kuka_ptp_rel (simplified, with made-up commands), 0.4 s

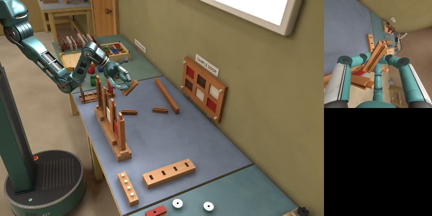R joints 37 40 110 18 -107 65, 553 -374 298, 49 -75 -44, -50 -65 57, 15, tips 0 -28 153, 9 5 147, -8 5 147. Torso joints 652. Base. Camera 356 -1456 939, 27 78 -57, 95 -30 4

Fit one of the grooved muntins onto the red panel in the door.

PTP_REL {A1 6.14, A2 12.01, A3 -13.45, A4 7.32, A5 -3.15, A6 28.01}
GRIP(0.0)
